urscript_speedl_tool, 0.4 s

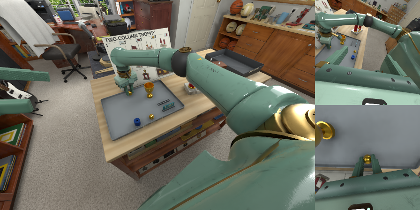R -167 427 470, -1 100 0, -72 -1 -70, 22. L -234 129 153, 85 36 39, 47 -16 -87, 110. Camera 456, 0 76 65, 100 0 0

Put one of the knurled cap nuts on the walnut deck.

speedl(in_tool([0.136, 0.006, -0.066, 0.00, 0.00, 0.00]), a=5) # right
rq_move(255) # right
speedl(in_tool([0.000, 0.000, 0.000, 0.00, 0.00, 0.00]), a=5) # left
rq_move(0) # left
